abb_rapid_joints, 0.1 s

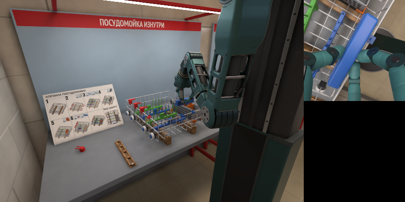R joints 112 1 130 6 -85 155, -70 -333 231, -23 -8 -97, -1 100 -8, 16, tips 0 -24 153, 11 6 149, -11 6 149. Torso joints 828. Base. Camera 453 225 505, -46 -82 -34, -86 50 -4
MoveAbsJ [112.0,1.1,130.2,6.2,-85.2,155.3], vmax, fine, tool0;
g_MoveTo 16.1;
Set_thumb [0.0,-24.4,153.4];
Set_index [10.6,6.1,148.7];
Set_middle [-10.8,6.2,148.9];
Set_torso [828.5];
Set_base [0.0,0.0,0.0];

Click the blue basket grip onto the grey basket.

MoveAbsJ [113.1,-5.2,131.8,7.5,-80.4,153.6], vmax, fine, tool0;
g_MoveTo 1.0;
Set_thumb [0.0,4.5,138.3];
Set_index [4.6,-8.9,142.7];
Set_middle [-3.8,-8.8,141.8];
